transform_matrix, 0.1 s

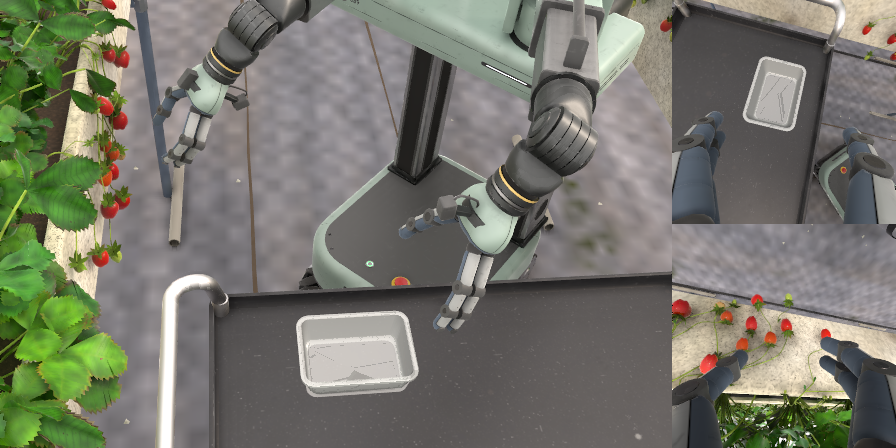R 681 -190 917, 52 -33 -79, 48 88 -5, 80, tips 0 -49 146, 12 48 147, -12 48 147. L 706 335 1017, 39 -32 -87, -56 -82 5, 126, tips 0 75 145, 12 -74 147, -12 -74 147. Camera 1291 592 1786, -55 -38 -74, -62 78 6
right matrix: -0.709 0.480 0.516 0.681 0.350 0.876 -0.332 -0.190 -0.612 -0.055 -0.789 0.917; gripper: 0.080; thumb: 0.000 -0.049 0.146; index: 0.012 0.048 0.147; middle: -0.012 0.048 0.147
left matrix: 0.728 -0.565 0.388 0.706 -0.470 -0.824 -0.317 0.335 0.499 0.049 -0.865 1.017; gripper: 0.126; thumb: 0.000 0.075 0.145; index: 0.012 -0.074 0.147; middle: -0.012 -0.074 0.147

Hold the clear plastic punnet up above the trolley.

right matrix: -0.564 0.574 0.594 0.699 0.381 0.819 -0.429 -0.185 -0.732 -0.016 -0.681 0.869; gripper: 0.082; thumb: 0.000 -0.050 0.145; index: 0.012 0.049 0.147; middle: -0.012 0.049 0.147
left matrix: 0.587 -0.678 0.441 0.745 -0.532 -0.735 -0.421 0.320 0.610 0.013 -0.792 0.994
